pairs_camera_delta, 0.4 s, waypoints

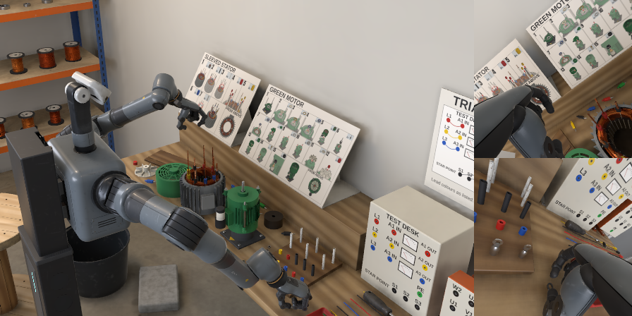R 177 464 1841, -1 88 47, 100 -3 7, 8, tips 17 29 107, 25 63 109, 6 44 75, -13 40 67. L -176 -118 2303, -1 88 48, -79 29 -54, 28, tips 17 -16 108, 27 -78 109, 6 -44 75, -13 -40 66. Base. Camera 1292, 0 -88 -48

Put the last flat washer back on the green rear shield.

R: position x=+0 y=+3 z=+3 rotation rx=+0.1 ry=+0.0 rz=+0.0 grip=-4 thumb thumb_x=+0 thumb_y=+5 thumb_z=+0 index index_x=-1 index_y=-4 index_z=+0 middle middle_x=+0 middle_y=+0 middle_z=+0 ring ring_x=+0 ring_y=+0 ring_z=+0 | L: position x=+0 y=+0 z=+0 grip=+1 thumb thumb_x=+0 thumb_y=+0 thumb_z=+0 index index_x=+0 index_y=+0 index_z=+0 middle middle_x=+0 middle_y=+0 middle_z=+0 ring ring_x=+0 ring_y=+0 ring_z=+0
